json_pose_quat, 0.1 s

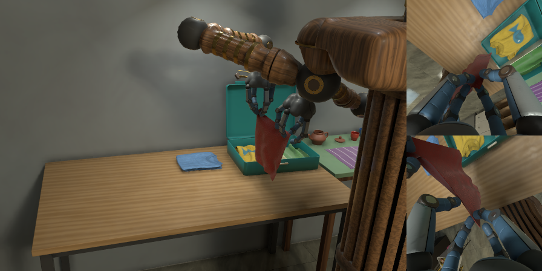R 416 134 307, 27 18 -94, -92 -23 -31, 78, tips 0 -55 179, 9 0 178, 0 43 179, -10 0 178. L 600 175 348, -6 0 -100, 100 0 -6, 38, tips 0 30 179, 10 0 178, 0 -28 179, -9 0 177. Base. Camera -897 902 872, 89 -28 -37, -29 -96 3
{"right": {"position": [0.416, 0.134, 0.307], "rotation": [0.157, -0.783, 0.600, -0.053], "gripper": 0.078, "thumb": [0.000, -0.055, 0.179], "index": [0.009, 0.000, 0.178], "middle": [0.000, 0.043, 0.179], "ring": [-0.010, 0.000, 0.178]}, "left": {"position": [0.600, 0.175, 0.348], "rotation": [0.020, -0.708, -0.706, 0.020], "gripper": 0.038, "thumb": [0.000, 0.030, 0.179], "index": [0.010, 0.000, 0.178], "middle": [0.000, -0.028, 0.179], "ring": [-0.009, 0.000, 0.177]}, "base": [0.000, 0.000, 0.000]}

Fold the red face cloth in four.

{"right": {"position": [0.416, 0.138, 0.312], "rotation": [0.140, -0.766, 0.625, -0.055], "index": [0.003, 0.000, 0.174], "ring": [-0.003, 0.000, 0.174]}, "left": {"position": [0.604, 0.169, 0.344], "rotation": [0.019, -0.708, -0.706, 0.019], "index": [0.003, 0.000, 0.174], "middle": [0.000, -0.027, 0.179], "ring": [-0.005, 0.000, 0.176]}}
